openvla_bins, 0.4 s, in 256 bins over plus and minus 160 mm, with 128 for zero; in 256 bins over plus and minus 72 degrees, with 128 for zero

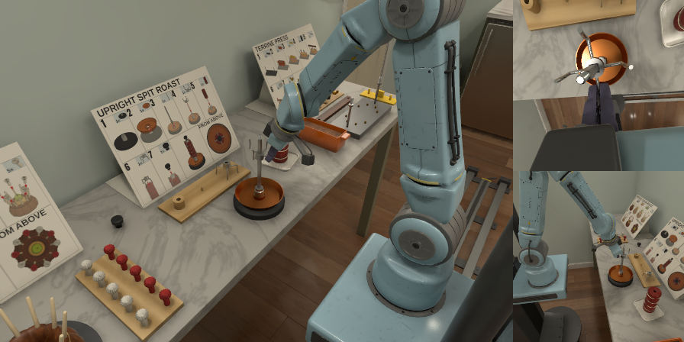R 36 -38 964, -33 62 71, 54 -49 68, 3. Base. Camera 722, 1 -80 -60

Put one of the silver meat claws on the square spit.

128 165 156 128 128 128 0 128 128 128
